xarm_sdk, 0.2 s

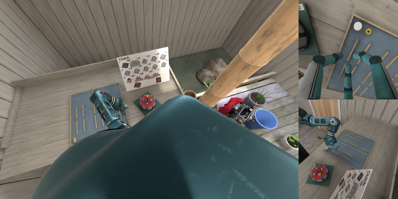R 430 -167 99, 0 -1 -100, 67 74 -1, 31, tips 0 -24 152, 20 12 153, -21 12 152. Base. Head -53 63. Camera 69 -50 885, 28 -36 -89, -79 -61 0
arm.set_servo_cartesian([429.9, -167.2, 99.4, -179.7, 0.1, 137.8])
arm.set_gripper_position(177)
arm.move_thumb(0.0, -23.9, 152.0)
arm.move_index(20.3, 11.7, 152.8)
arm.move_middle(-20.6, 11.9, 152.2)
base.move(0.0, 0.0, 0.0)
head.move(-52.6, 62.8)

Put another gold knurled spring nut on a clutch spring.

arm.set_servo_cartesian([441.0, -115.9, 94.3, -179.7, 0.1, 145.8])
arm.set_gripper_position(178)
arm.move_thumb(0.0, -24.0, 152.0)
arm.move_index(20.1, 12.0, 152.9)
arm.move_middle(-20.6, 12.1, 152.2)
head.move(-52.5, 62.8)
